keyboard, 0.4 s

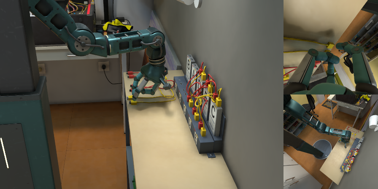R -16 651 1181, -51 86 -1, -86 -51 -9, 25, tips 0 15 119, 22 13 152, -19 11 153. Base. Camera 688, 0 48 88, 100 0 0

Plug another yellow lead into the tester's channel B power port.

> f2 s1
